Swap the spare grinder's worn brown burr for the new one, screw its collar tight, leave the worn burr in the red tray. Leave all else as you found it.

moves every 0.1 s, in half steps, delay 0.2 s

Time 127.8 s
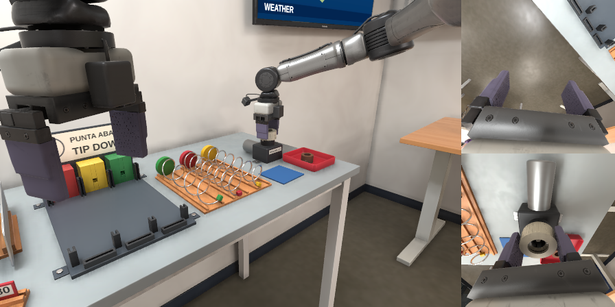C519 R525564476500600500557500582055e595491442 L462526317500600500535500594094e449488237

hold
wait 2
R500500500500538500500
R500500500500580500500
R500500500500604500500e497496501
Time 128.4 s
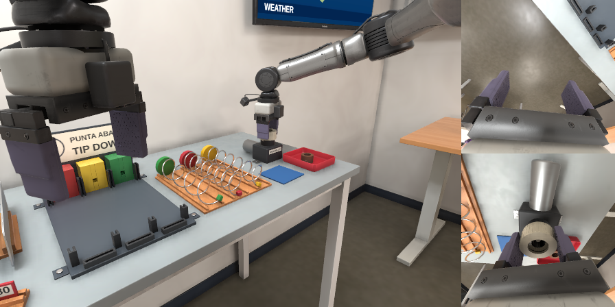C519 R525564476500600500557500582055e595491442 L462526317500600500535500594094e449488237

R500500500500612500500
R500500500500616500500
R499500502500618500500
R499500502500620500500
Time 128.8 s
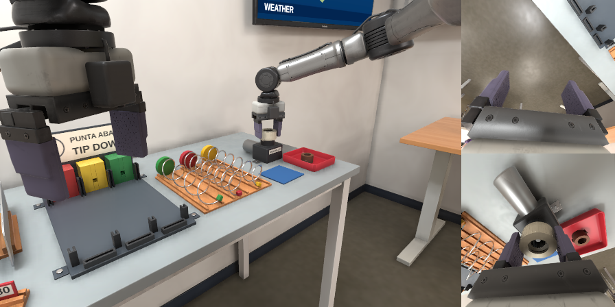C519 R526564476500600500598500519055e595491442 L462526317500600500535500594094e449488237

R501500503500620500500
R502500501500620500500
R502500501500618500500
R500500500500618500500
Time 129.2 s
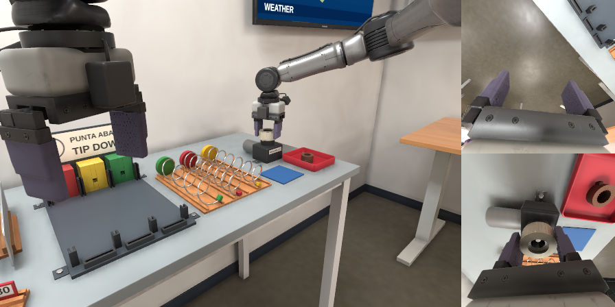C519 R526564476500600500577500437055e595491442 L462526317500600500535500594094e449488237

R500500500500618500500e499494502
R502500501500620500500
R502500501500620500500
R502500501500618500500
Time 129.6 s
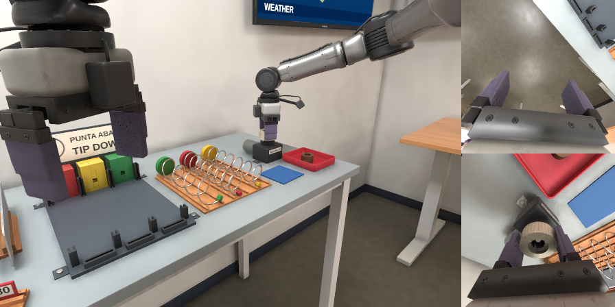C519 R526564476500600500501500400055e595491442 L462526317500600500535500594094e449488237

R500500500500618500500
R500500500500618500500
R500500500500618500500
R500500500500620500500
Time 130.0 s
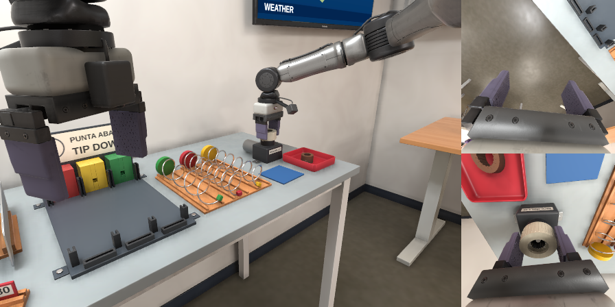C519 R526564476500600500424500435055e595491442 L462526317500600500535500594094e449488237

R500500500500620500500
R500500500500618500500
R500500500500618500500e500496500
R500500500500620500500
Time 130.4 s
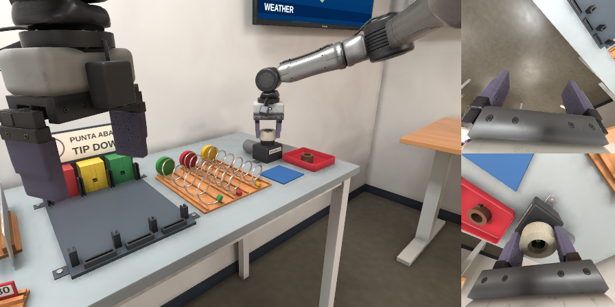C519 R526564476500600500401500517055e595492442 L462526317500600500535500594094e449488237

R500500500500618500500
R500500500500618500500
R500500500500616500510
R500500500500602500509
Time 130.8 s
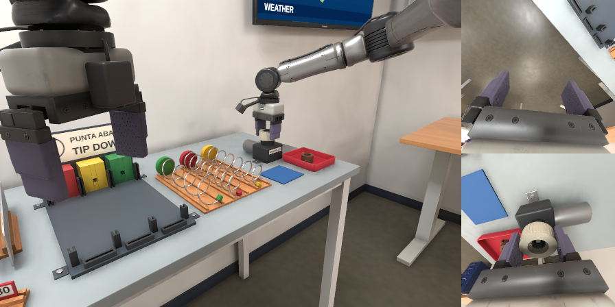C519 R525564476500600500449500586055e595492442 L462526317500600500535500594094e449488237

R500500500500582500500
R500500500500548500500
hold
hold
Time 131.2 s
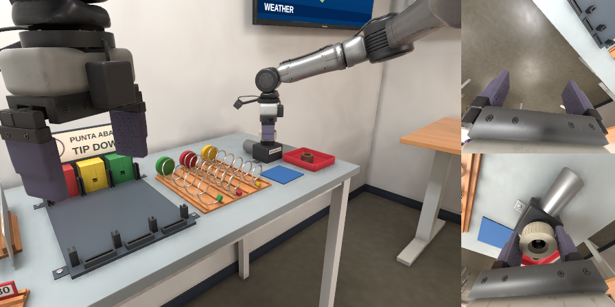C519 R525565476500600500515500599063e595493442 L462526317500600500535500594094e449488237

hold
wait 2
R500500500500462500500
R500500500500422500500
R500500500500396500500e499490502
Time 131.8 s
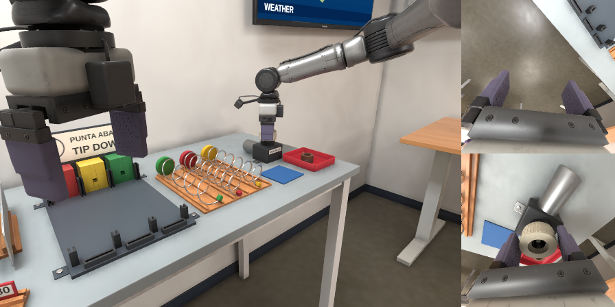C519 R525565476500600500518500598064e595493442 L462526317500600500535500594094e449488237

R502500501500386500500
R502498501500382500500
R502500501500382500500
R500502500500382500500
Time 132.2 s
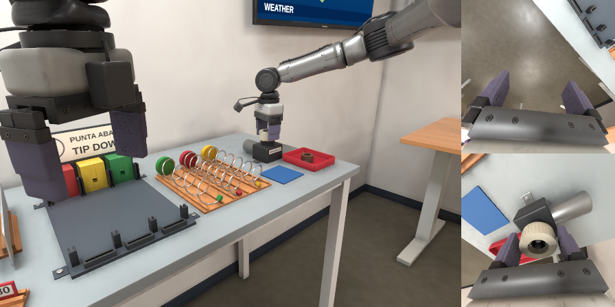C519 R525564476500600500451500587064e595491442 L462526317500600500535500594094e449488237

R500500500500382500500
R500500500500382500500
R500500500500380500500
R500500500500380500500
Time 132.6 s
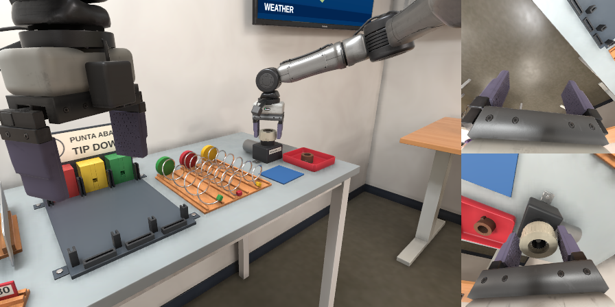C519 R526565476500600500402500519064e595491442 L462526317500600500535500594094e449488237

R500500500500380500500
R500500500500382500500
R500500500501382498500
R500500500501382498500
